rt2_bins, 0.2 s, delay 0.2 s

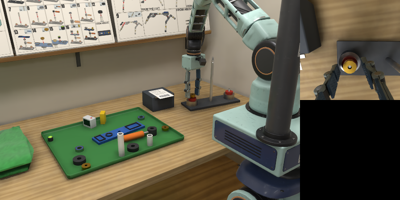R 586 -173 78, 0 0 -100, 9 -100 0, 50. Base. Camera -451 705 568, 79 -49 -36, -53 -85 -2

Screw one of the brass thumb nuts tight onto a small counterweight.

0 128 128 128 128 128 213 162 128 128 128
